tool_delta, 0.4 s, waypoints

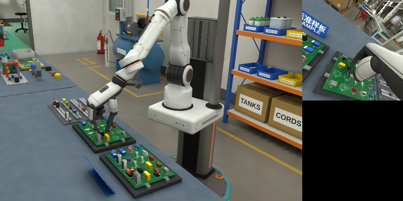R -186 552 1146, -1 100 -2, -90 -1 -44, 8, tips 22 46 177, 23 87 178, 9 62 98, -14 58 88, -31 57 78. Base. Camera 605, 1 35 94, 100 -3 0

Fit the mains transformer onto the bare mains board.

R492502488500500500523t500485500i499516500m500499507r500500504l500500503 B500500500
